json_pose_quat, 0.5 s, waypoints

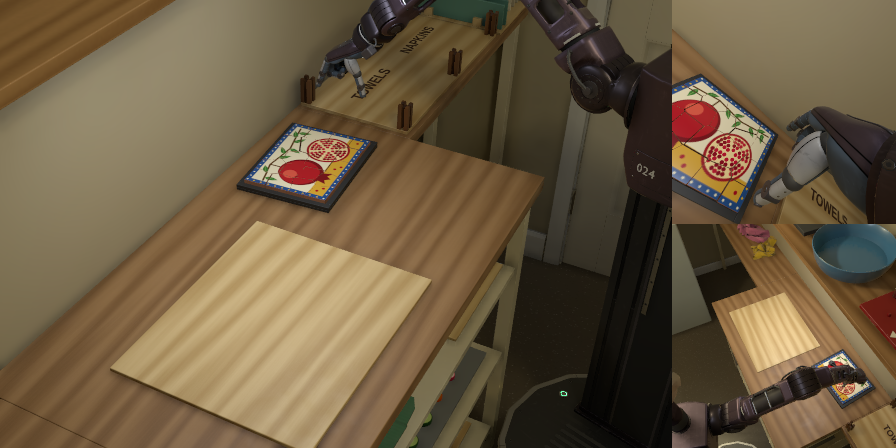R 200 -677 155, 0 0 -100, 31 -95 0, 61, tips 13 -11 103, 13 89 104, 6 37 62, -8 34 56, -18 33 50. Base. Camera 1478 534 1138, -58 -55 -60, -69 72 1
{"arm": {"position": [0.200, -0.677, 0.155], "rotation": [0.001, -0.987, -0.159, -0.002], "gripper": 0.061, "thumb": [0.013, -0.011, 0.103], "index": [0.013, 0.089, 0.104], "middle": [0.006, 0.037, 0.062], "ring": [-0.008, 0.034, 0.056], "little": [-0.018, 0.033, 0.050]}, "base": [0.000, 0.000, 0.000]}

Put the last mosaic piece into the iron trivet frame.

{"done": true}
